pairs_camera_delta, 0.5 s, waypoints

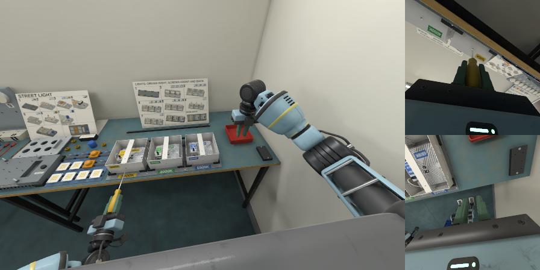R 182 -6 634, -1 75 67, 99 -9 11, 20. L -373 274 582, -13 -66 74, -95 31 11, 25. Base. Head -8 42. Camera 638, 0 -74 -67

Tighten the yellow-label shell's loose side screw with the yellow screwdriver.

R: position x=+0 y=+0 z=+0 | L: position x=+0 y=+0 z=+0 rotation rx=+1.9 ry=+10.4 rz=-11.5 grip=-25 | base forward=+0 left=+0 turn_left=+0.0 | head pan=-0.1 tilt=-0.1
